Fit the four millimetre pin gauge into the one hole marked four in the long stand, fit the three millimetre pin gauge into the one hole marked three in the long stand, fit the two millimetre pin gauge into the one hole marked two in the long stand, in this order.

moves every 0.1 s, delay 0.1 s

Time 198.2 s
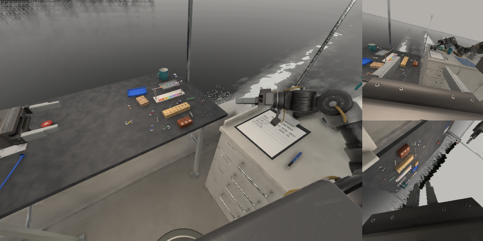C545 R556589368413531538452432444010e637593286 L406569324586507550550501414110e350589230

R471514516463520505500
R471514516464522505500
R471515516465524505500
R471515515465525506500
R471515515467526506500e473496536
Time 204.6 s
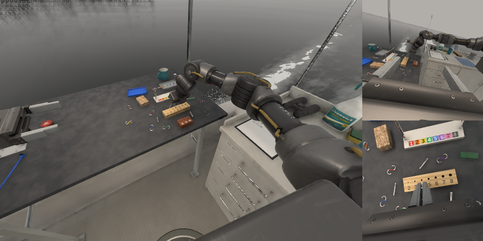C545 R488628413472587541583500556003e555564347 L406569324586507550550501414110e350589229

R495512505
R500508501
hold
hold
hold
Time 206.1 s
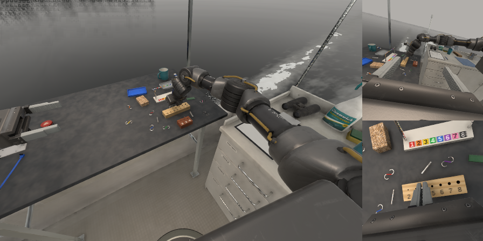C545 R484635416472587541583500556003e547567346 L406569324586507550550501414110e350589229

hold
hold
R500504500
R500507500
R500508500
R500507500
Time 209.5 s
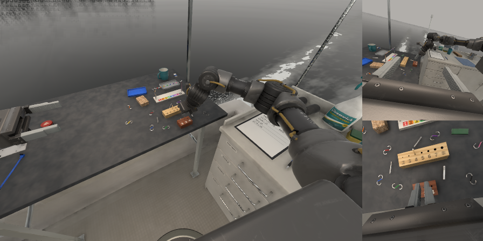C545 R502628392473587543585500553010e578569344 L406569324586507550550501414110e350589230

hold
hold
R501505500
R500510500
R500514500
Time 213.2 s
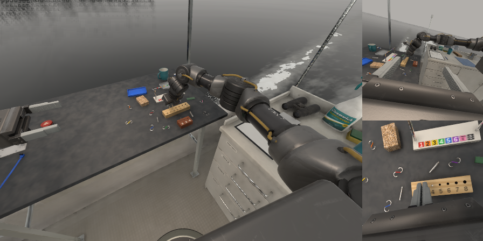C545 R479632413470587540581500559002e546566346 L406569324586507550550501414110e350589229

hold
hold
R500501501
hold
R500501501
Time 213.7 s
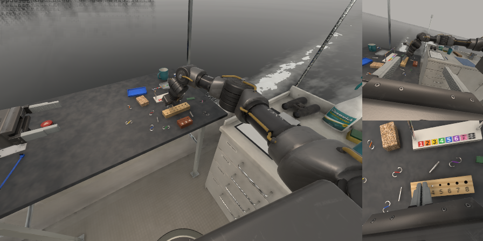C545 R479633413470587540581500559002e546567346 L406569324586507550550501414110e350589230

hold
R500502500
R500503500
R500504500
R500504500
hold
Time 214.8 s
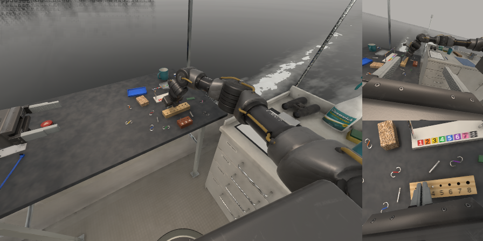C545 R479636414470587540581500559002e545568345 L406569324586507550550501414110e350589230

R500507500
R500506500
R501504500500500500510
R501502499500500500508
hold
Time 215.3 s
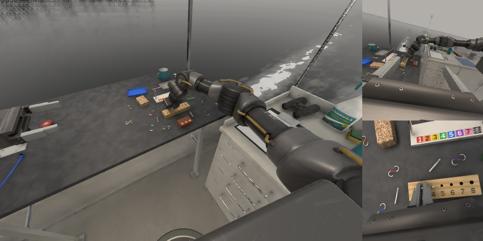C545 R479639414470587540581500559011e545570345 L406569324586507550550501414110e350589230

R500500500
hold
hold
hold
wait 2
R500497500
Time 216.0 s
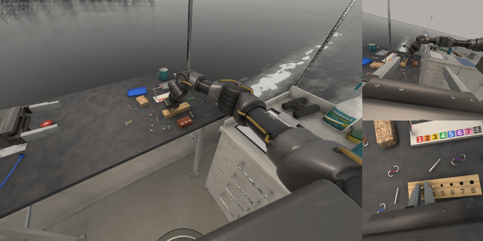C545 R479639414470587540581500559010e545570345 L406569324586507550550501414110e350589229

R500494500
R500489500
R500485500
R500481500
R501480498
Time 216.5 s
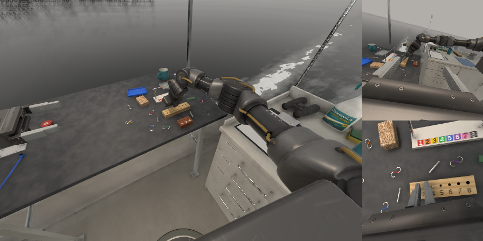C545 R479634414470587540581500559010e545568345 L406569324586507550550501414110e350589229

R506482491e516489503
R513483483
R522488473500501500500
R526493465500502500500
R528498463500502500500
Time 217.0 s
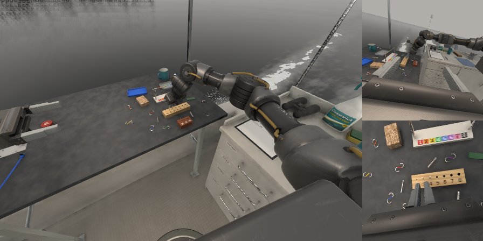C545 R485626405471586541581500558010e555565347 L406569324586507550550501414110e350589229

R525500466499502500500
R522504470
R517505476
R512507483
R507506490
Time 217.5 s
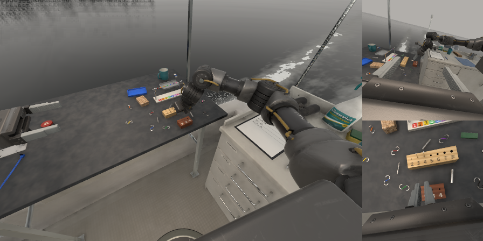C545 R496627391472587541583500556010e573569345 L406569324586507550550501414110e350589230

R503504496
R501502498
hold
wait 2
R500505500
R500510500
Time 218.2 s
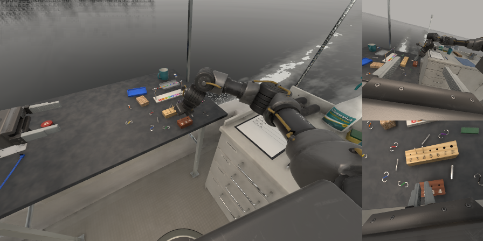C545 R497628389472587541583500556010e575570344 L406569324586507550550501414110e350589229

R500514500
R500514500
R500515500e502507498
R500515500e500504499
R500512500e501504499
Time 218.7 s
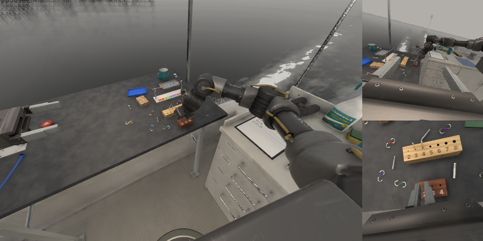C545 R497635389472587541583500556010e575574343 L406569324586507550550501414110e350589229

R500509499
hold
R501502500
hold
R500500500500501500497
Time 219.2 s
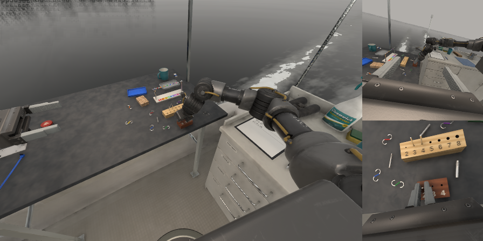C545 R497639389472587541583500556010e575575343 L406569324586507550550501414110e350589229

hold
hold
hold
R500500500500500500497
hold
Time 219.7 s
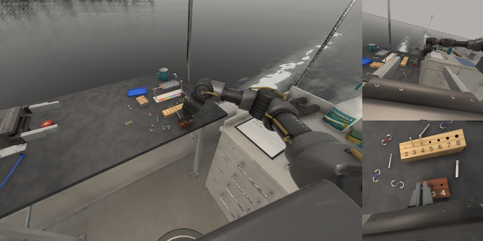C545 R497639389472587541583500556005e575575343 L406569324586507550550501414110e350589229

hold
hold
R500496500
R500491500
R500484500
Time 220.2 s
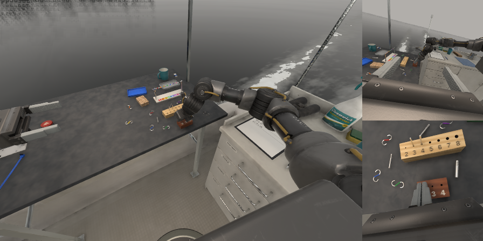C545 R497638389472587541583500556001e575575343 L406569324586507550550501414110e350589229

R499480501
R492478507500499500500
R484481515
R473486525500498500500
R465493531500497500500
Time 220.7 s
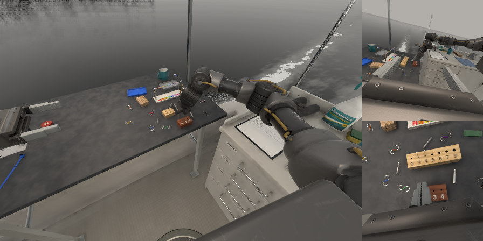C545 R492629393472587541582500557001e571570345 L406569324586507550550501414110e350589230

R463498533500496500500
R466502532500496500500
R472506526501497500500
R479510520
R488512511
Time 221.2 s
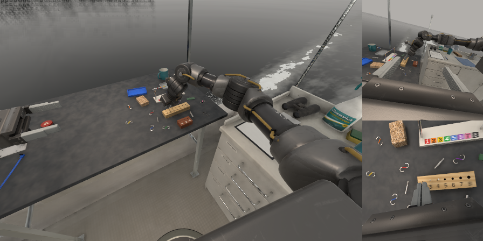C545 R476629408469587538579501562001e549566346 L406569324586507550550501414110e350589229

R495511505
R500508501
hold
R501501500
hold
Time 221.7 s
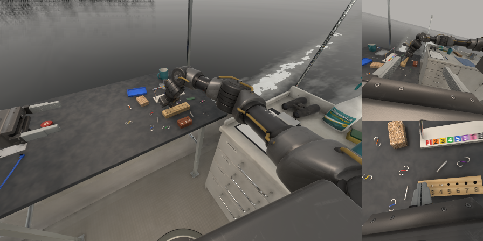C545 R474633410469587539579500561001e543568345 L406569324586507550550501414110e350589229

hold
R499500501
R499501502
hold
R500501501
R500502500
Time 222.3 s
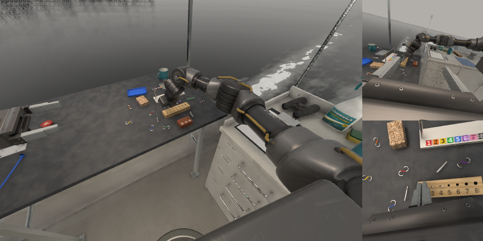C545 R474633410469587539579500561001e543568345 L406569324586507550550501414110e350589229

R500503500
R500503500
R500504500
hold
hold
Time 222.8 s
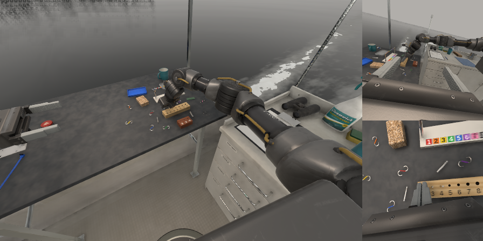C545 R474635411469587539579500561001e542568345 L406569324586507550550501414110e350589229

hold
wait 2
R500503500
R500506500
R500508500
R500508500
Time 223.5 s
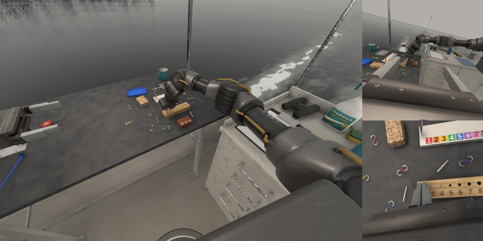C545 R474637411469587539579500562001e542569345 L406569324586507550550501414110e350589229

R500506500
R500504500500500500510
R500502500500500500509
hold
hold
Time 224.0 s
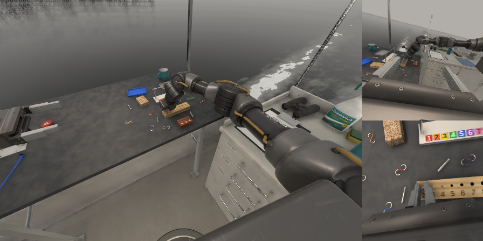C545 R473639411469587539579500561010e541571344 L406569324586507550550501414110e350589229

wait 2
R501497500
R501493500
R500489500
R500486500
R500482500e501485503
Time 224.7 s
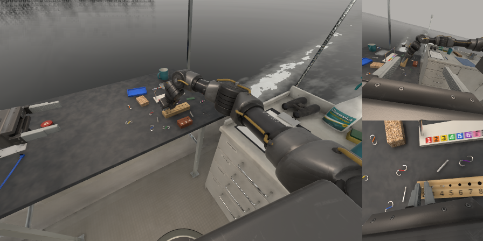C545 R473636411469587539579500561010e542570344 L406569324586507550550501414110e350589229

R500479500500500500540e501484503
R500474498500500500540
R502471495500500500540
R506468490500500500540
R510468484500500500540
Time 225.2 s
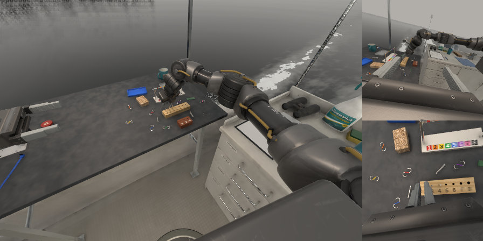C545 R474624409469587539579500561010e544563346 L406569324586507550550501414110e350589229

R512475480500500500540
R511484480499500500540
R509491484499499500540
R506495488500499500540
R503498494500500500540
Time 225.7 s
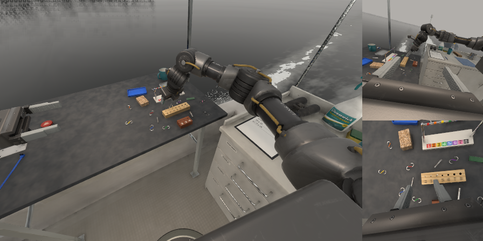C545 R479614401469586539579500562062e554559347 L406569324586507550550501414110e350589230

R501500497499500500540
R500500500499500500527
R500500500
hold
hold
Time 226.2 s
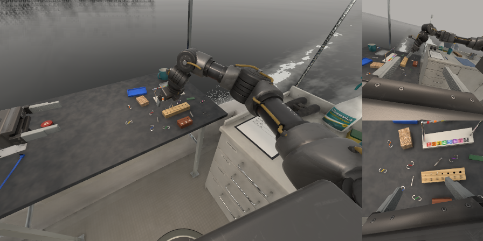C545 R479614400469587539579501562110e555559347 L406569324586507550550501414110e350589229

hold
hold
hold
hold
hold
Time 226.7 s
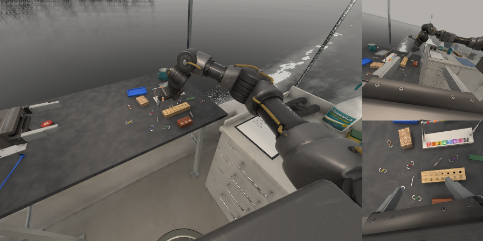C545 R479614400469587539579501562110e555559347 L406569324586507550550501414110e350589229

hold
hold
hold
hold
hold
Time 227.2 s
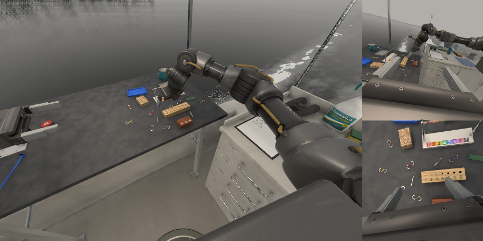C545 R479614400469587539579501562110e555559347 L406569324586507550550501414110e350589229

done
